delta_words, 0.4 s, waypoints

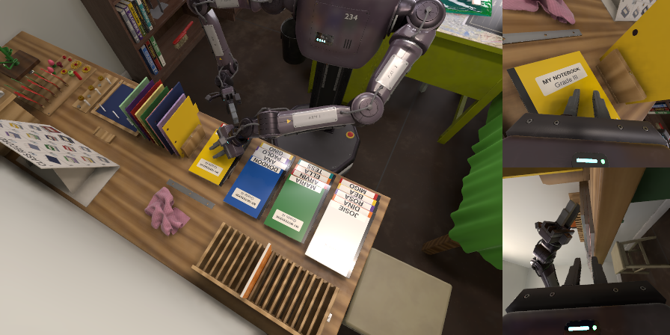R -137 932 672, 26 -1 -97, 0 100 -1, 20. L -208 908 506, -73 69 -3, -37 -36 86, 24. Base. Camera 950, -7 90 43, 100 8 0

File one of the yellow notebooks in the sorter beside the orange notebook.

R near 3 tipaway 0 L right 33 down 4 away 57 tipaway 0 open 1 B500500500
